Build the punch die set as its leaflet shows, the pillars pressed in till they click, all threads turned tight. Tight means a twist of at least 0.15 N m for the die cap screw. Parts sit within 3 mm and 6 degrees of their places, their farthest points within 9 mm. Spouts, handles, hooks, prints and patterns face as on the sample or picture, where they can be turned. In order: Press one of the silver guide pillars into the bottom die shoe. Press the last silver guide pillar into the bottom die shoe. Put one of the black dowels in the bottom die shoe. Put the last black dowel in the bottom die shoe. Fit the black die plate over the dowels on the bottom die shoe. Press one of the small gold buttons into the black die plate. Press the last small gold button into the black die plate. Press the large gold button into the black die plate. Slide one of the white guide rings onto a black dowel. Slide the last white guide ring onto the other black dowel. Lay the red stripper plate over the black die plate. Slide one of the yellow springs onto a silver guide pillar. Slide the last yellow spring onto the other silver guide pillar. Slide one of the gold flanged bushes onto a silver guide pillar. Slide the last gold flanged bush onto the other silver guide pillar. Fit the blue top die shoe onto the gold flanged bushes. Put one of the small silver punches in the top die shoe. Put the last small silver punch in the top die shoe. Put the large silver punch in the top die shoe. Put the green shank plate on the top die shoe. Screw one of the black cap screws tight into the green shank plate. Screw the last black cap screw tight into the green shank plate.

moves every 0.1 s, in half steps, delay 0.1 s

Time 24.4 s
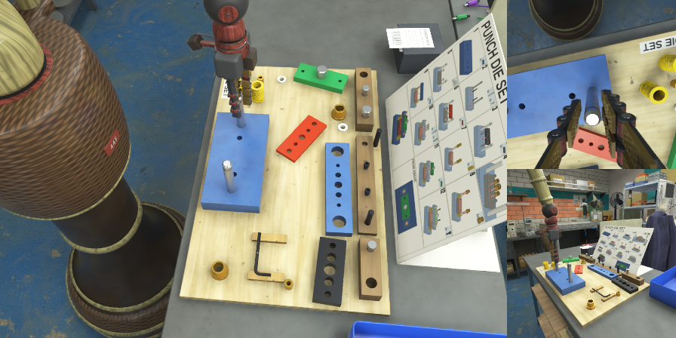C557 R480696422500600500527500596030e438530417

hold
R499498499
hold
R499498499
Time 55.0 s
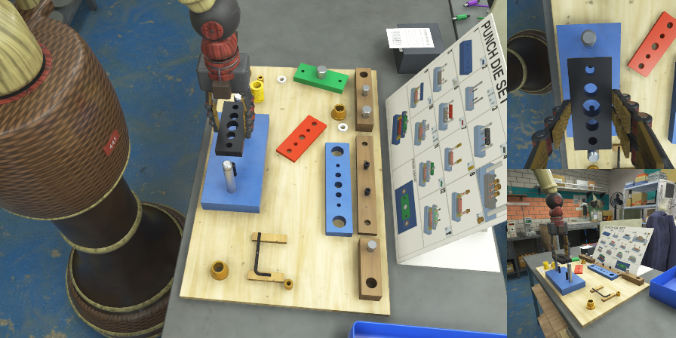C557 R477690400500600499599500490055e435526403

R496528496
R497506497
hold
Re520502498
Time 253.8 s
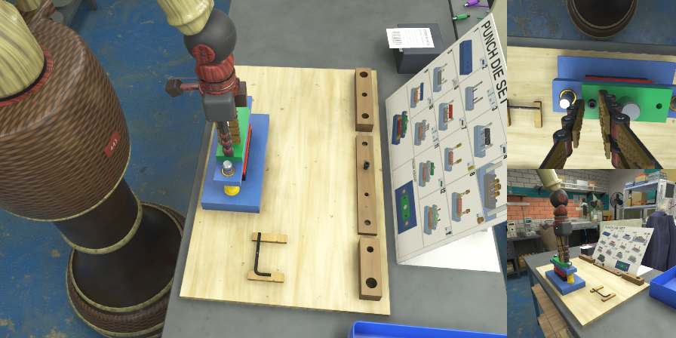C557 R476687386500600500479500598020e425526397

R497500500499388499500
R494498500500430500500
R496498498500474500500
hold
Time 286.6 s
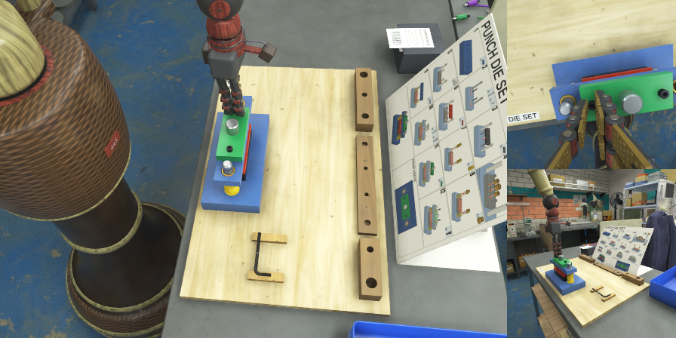C557 R479687412500600500477500403010e428525411

R497498497501598499497
R497498497501620499500
R497498497500620500500
R497498497501620501500
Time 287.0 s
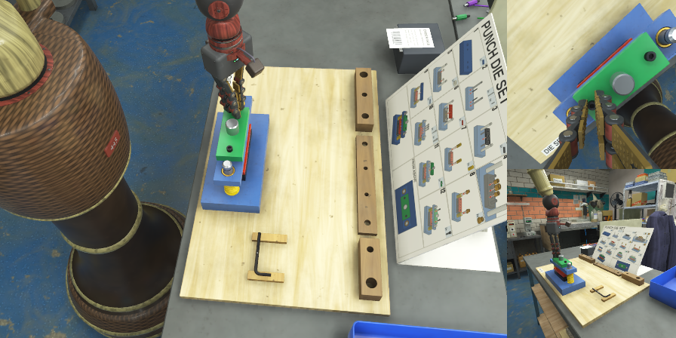C557 R479687412500600500415500447010e428525411

R497498497503622500500
R497498497501622499500
R496498498500622500500
R496498498500620500500
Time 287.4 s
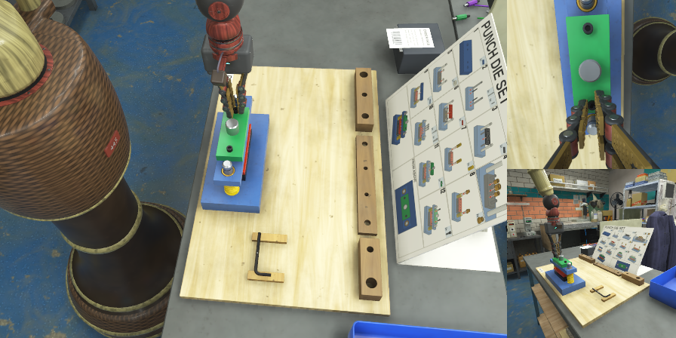C557 R479687412500600500406500533010e428525411

R496498498500620500500
R496498498500622500500
R496498498503622500500
R496498498503620500500
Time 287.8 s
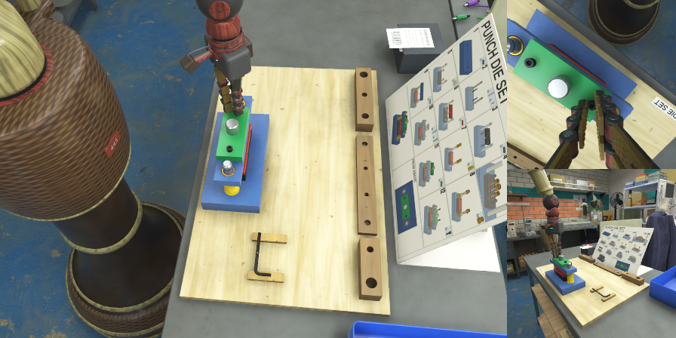C557 R479687412500600500467500594010e428525411

R496498498500620500500
R496498498500622500500
R497498500501622499500
R497498500501620499500
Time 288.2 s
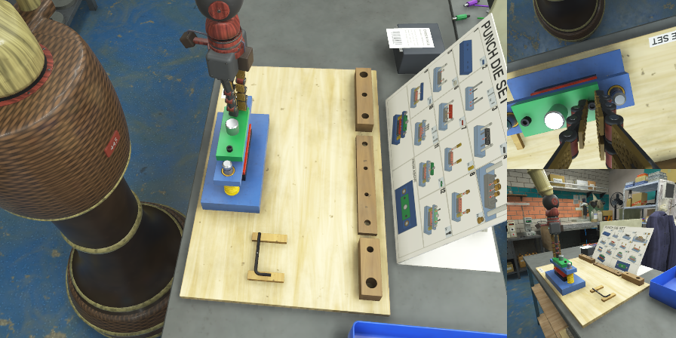C557 R478687412500600500552500585010e428525411

R497498500503620500500
R497498500503622500500
R497498500500622500500
R497498500500620500500
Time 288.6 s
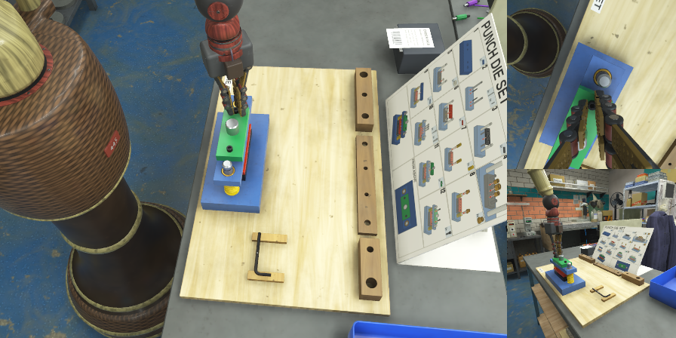C557 R478687412500600500599500513010e428525411

R497498500501620499500
R497498500501622499500
R497498500500622500500
R499498499500620500500
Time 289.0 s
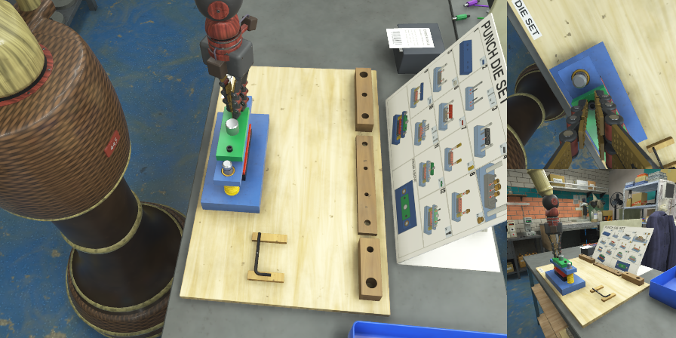C557 R478687412500600500573500431010e428525411

R499498499501612499510
R499498499501572499500
R497498497500528500500
hold
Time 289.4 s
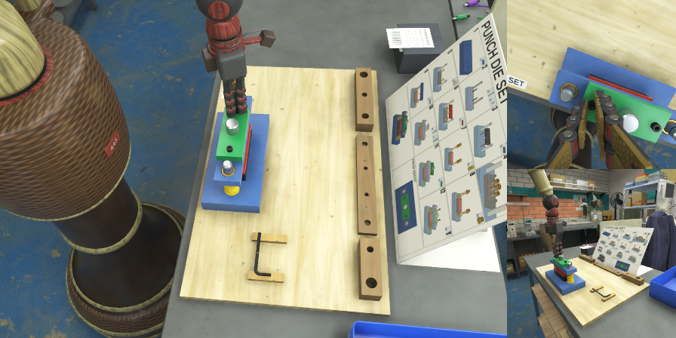C557 R478687412500600500527500404013e428525411

R497498500
hold
R497494500501492499500
R496488498500450500500
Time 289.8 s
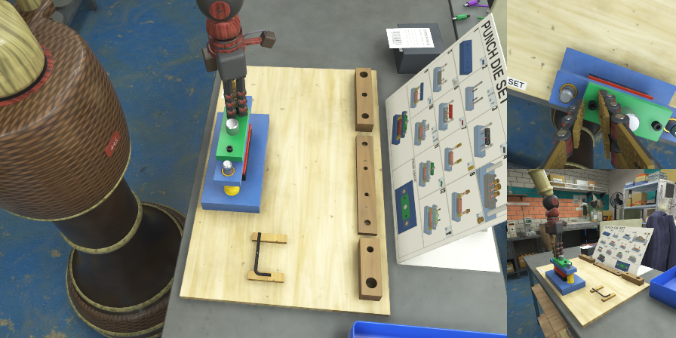C557 R478687413500600500529500404020e428525411

R497482497500406500500
R497482497500384500500
R497486497500382500500
R496492498500380500500
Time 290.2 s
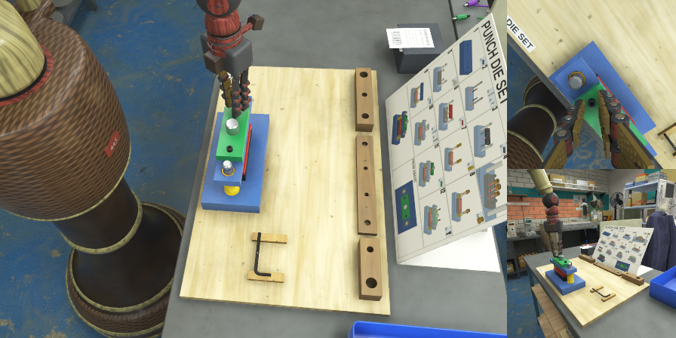C557 R478684412500600500587500451020e426523411

R496496498500380500500
R496498498500380500500
R497498497500380500500
R497496497499380499500
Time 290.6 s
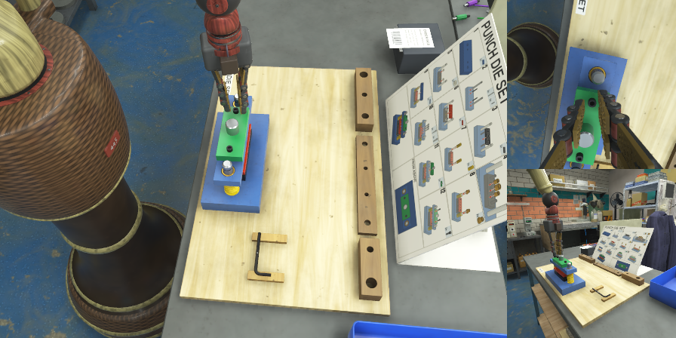C557 R478684412500600500593500536020e426523411

R497496497499380499500
R497496497499380501500
R499498499499380501500
R499504499500380500500
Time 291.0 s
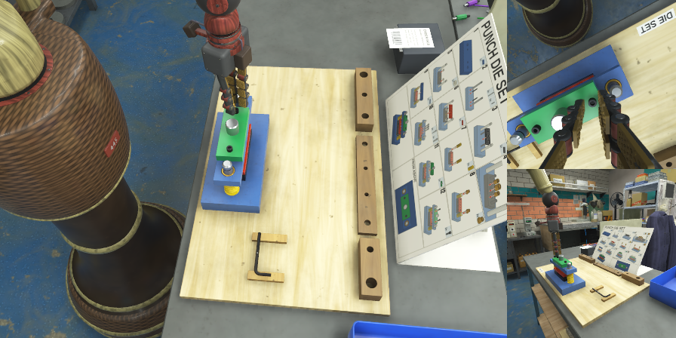C557 R478684412500600500531500595020e426523411

R499508499500380500500
R499510499500382500500
R499508499499382499480
R499504499499380499500
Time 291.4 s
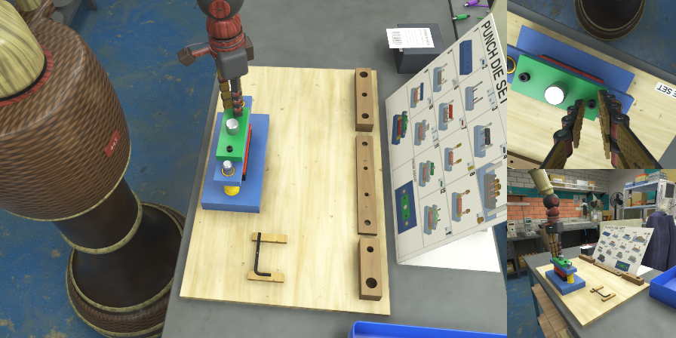C557 R479687412500600500447500585020e428525411

R497500500500388500500
R497498500500428500500
hold
R499496499
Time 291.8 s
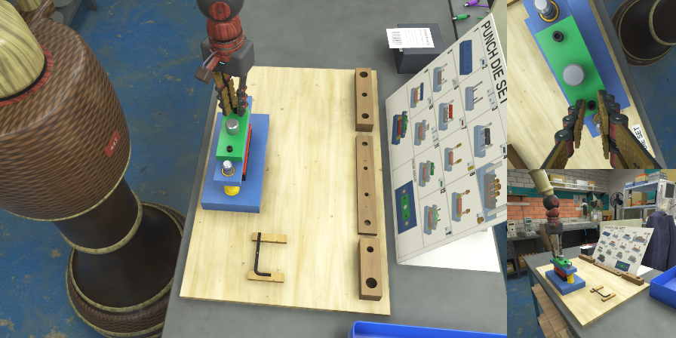C557 R479687412500600500411500545012e428525411

hold
hold
hold
R499496499501544499500
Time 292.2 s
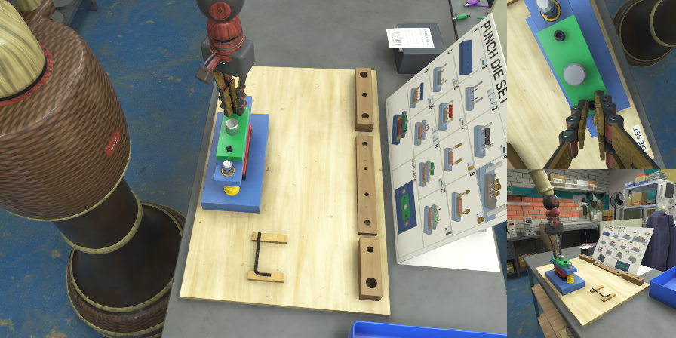C557 R479687412500600500411500546010e428525411

R497496497501588499500
R497496497500606500500
R496496498500608500500
R496496498501608499500
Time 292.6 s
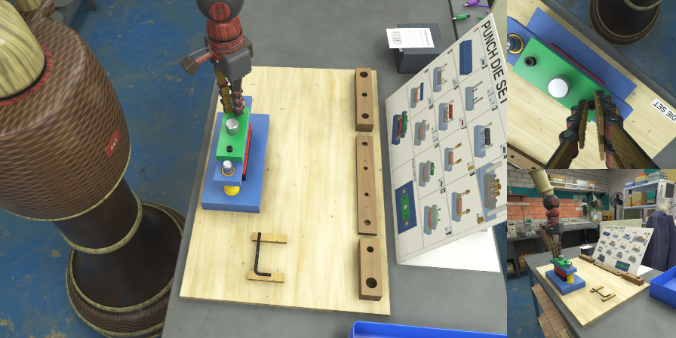C557 R478687412500600500462500593010e428525411

R496496498501608499500
R496496498500610500500
R497496500500610500500
R497496500501608499500
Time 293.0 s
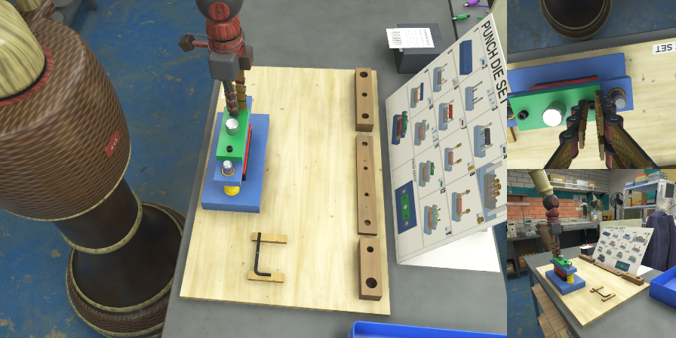C557 R478687412500600500540500591010e428525411

R497496500501608499500
R497496500501608499500
R497496500501602499500
R497496500500566500500
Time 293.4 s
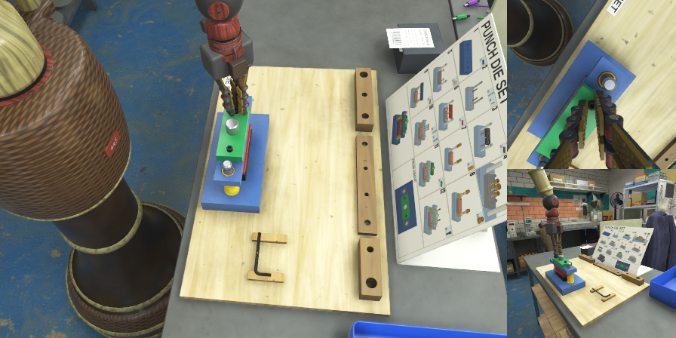C557 R478687412500600500593500537009e428525411

hold
hold
hold
R499498499501530499500
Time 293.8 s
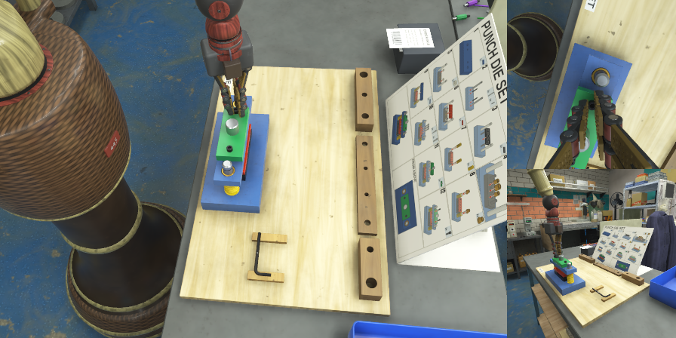C557 R478687412500600499596500527008e428525411

R497498500501556499500
R497498500501546499500
hold
hold
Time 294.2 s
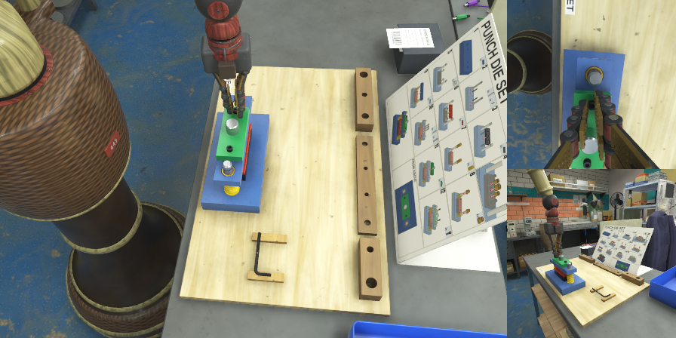C557 R478687412500600500600500500008e428525411

hold
R497498497500502500514
hold
hold
hold
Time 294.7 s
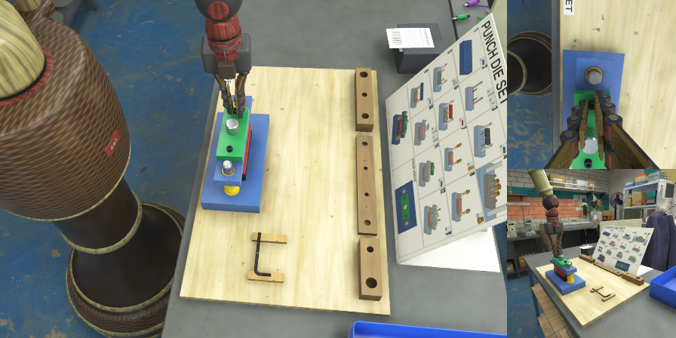C557 R478687412500600500600500500008e428525411

hold
hold
hold
R497496500
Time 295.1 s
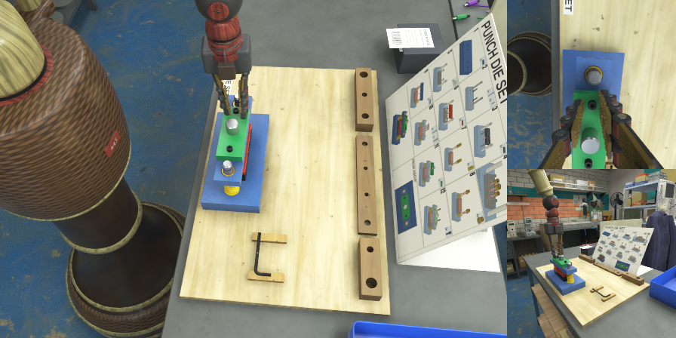C557 R478687412500600500600500499022e428525411

R497494500
R497490500
R497486500
R497486500
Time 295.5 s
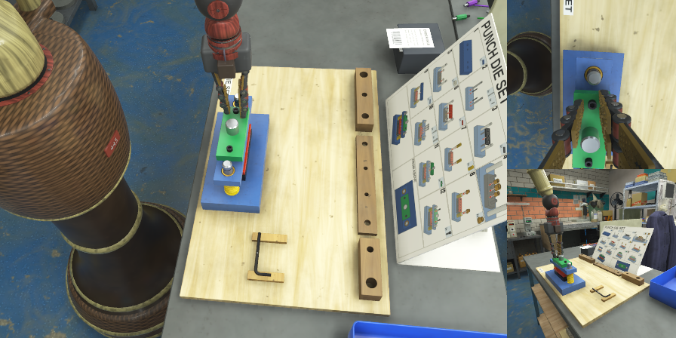C557 R478686412500600500600500499022e427524411

R497490497
R497494497
hold
hold
hold
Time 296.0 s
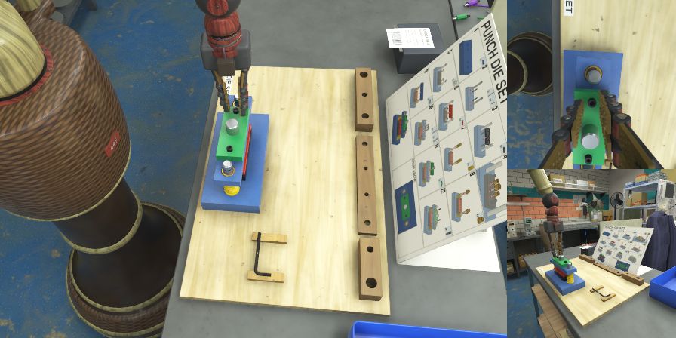C557 R478685412500600500600500499022e426524411

R496482498
R496462498
R494434497
R486418494
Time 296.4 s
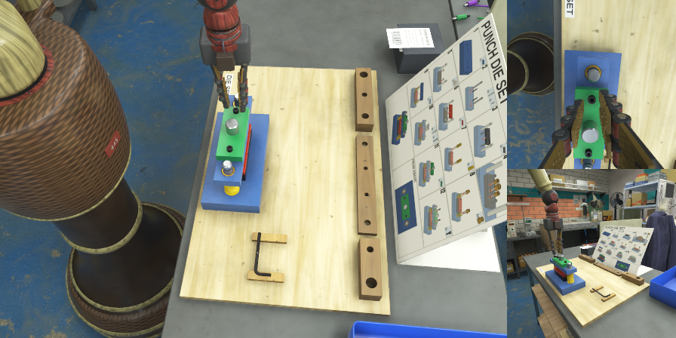C557 R478678412500600500600500499022e421519411

R464414479
R439424463501500501540
R429440454501500501540
R430458456500500503540
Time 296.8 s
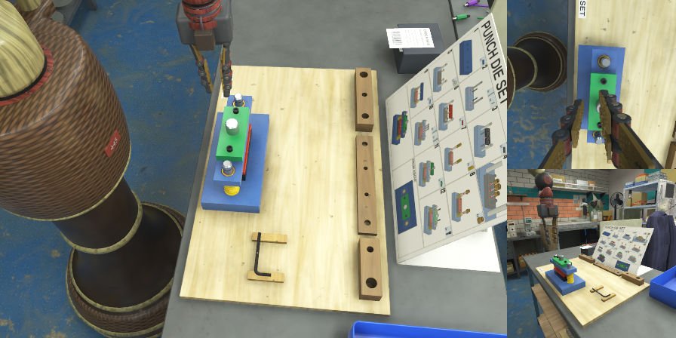C557 R468662406501600501600499499023e403509408

R445474466499500501540
R466484480499500501540
R484492488499500501535
hold
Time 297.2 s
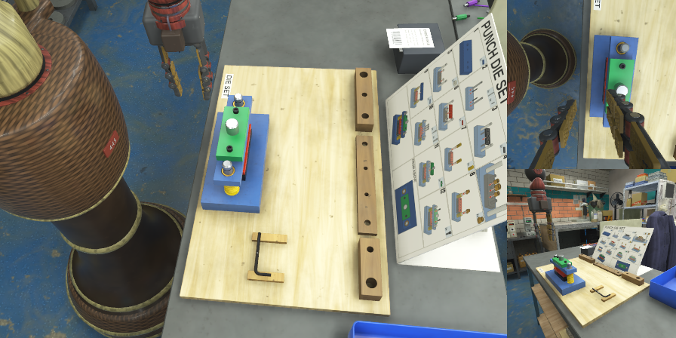C557 R460659401501600500600499499052e395506407

hold
R497496500
hold
hold
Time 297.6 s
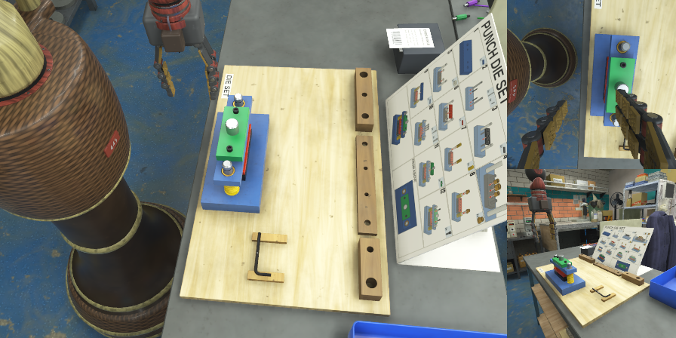C557 R460659401500600500600500499070e395506407

hold
hold
hold
hold
hold
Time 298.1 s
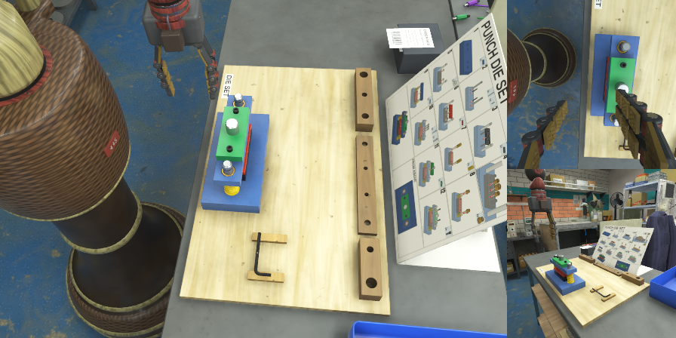C557 R460659401500600500600500499070e395506407

R497498497
hold
hold
hold
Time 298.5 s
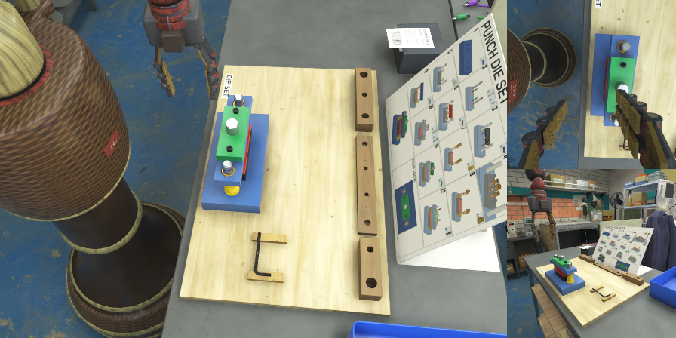C557 R460659401500600500600500499070e395506407

hold
hold
hold
hold
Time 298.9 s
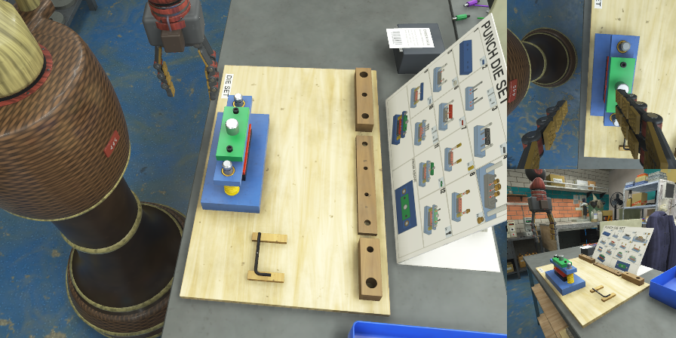C557 R460659401500600500600500499070e395506407

done
